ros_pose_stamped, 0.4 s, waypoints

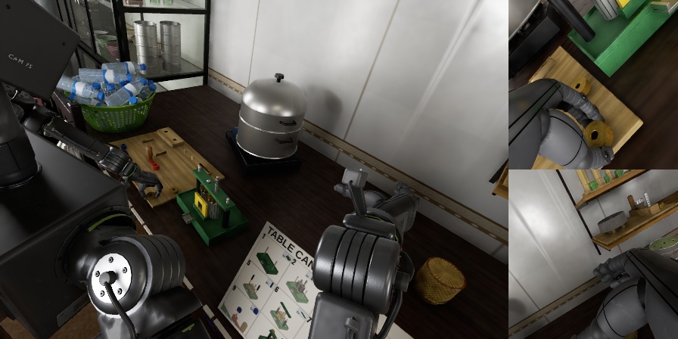R 341 -441 496, 81 48 -33, 53 -84 10, 81, tips 13 -10 103, 18 89 104, 3 90 105, -11 90 102, -24 88 86. L 453 208 24, 0 0 -100, -88 47 0, 23, tips 13 -21 104, 20 -56 105, 5 -57 105, -8 -33 50, -18 -34 45. Base. Camera -58 -408 752, 74 32 -59, 49 -86 14
right_pose: {position: {x: 0.3406, y: -0.4408, z: 0.4957}, orientation: {x: -0.776, y: -0.255, z: -0.565, w: 0.121}}
right_gripper: {position: 0.0806}
right_thumb: {thumb_x: 0.0125, thumb_y: -0.0104, thumb_z: 0.1033}
right_index: {index_x: 0.0177, index_y: 0.0890, index_z: 0.1043}
right_middle: {middle_x: 0.0033, middle_y: 0.0896, middle_z: 0.1053}
right_ring: {ring_x: -0.0105, ring_y: 0.0899, ring_z: 0.1022}
right_little: {little_x: -0.0237, little_y: 0.0879, little_z: 0.0858}
left_pose: {position: {x: 0.4526, y: 0.2082, z: 0.0241}, orientation: {x: -0.515, y: 0.857, z: 0.002, w: 0.001}}
left_gripper: {position: 0.0231}
left_thumb: {thumb_x: 0.0129, thumb_y: -0.0206, thumb_z: 0.1041}
left_index: {index_x: 0.0202, index_y: -0.0556, index_z: 0.1053}
left_middle: {middle_x: 0.0051, middle_y: -0.0570, middle_z: 0.1049}
left_ring: {ring_x: -0.0079, ring_y: -0.0335, ring_z: 0.0497}
left_little: {little_x: -0.0178, little_y: -0.0339, little_z: 0.0449}
base: {forward: 0.0000, left: 0.0000, turn_left: 0.000}

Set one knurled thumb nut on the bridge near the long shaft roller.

right_pose: {position: {x: 0.3406, y: -0.4408, z: 0.4957}, orientation: {x: -0.775, y: -0.255, z: -0.565, w: 0.120}}
right_thumb: {thumb_x: 0.0125, thumb_y: -0.0103, thumb_z: 0.1033}
left_pose: {position: {x: 0.4544, y: 0.2005, z: 0.0652}, orientation: {x: -0.515, y: 0.857, z: -0.011, w: -0.001}}
left_gripper: {position: 0.0083}
left_thumb: {thumb_x: 0.0145, thumb_y: -0.0350, thumb_z: 0.1008}
left_index: {index_x: 0.0189, index_y: -0.0482, index_z: 0.1041}
left_middle: {middle_x: 0.0049, middle_y: -0.0493, middle_z: 0.1021}
left_ring: {ring_x: -0.0089, ring_y: -0.0344, ring_z: 0.0476}
left_little: {little_x: -0.0180, little_y: -0.0348, little_z: 0.0428}
base: {forward: 0.0001, left: 0.0001, turn_left: 0.000}
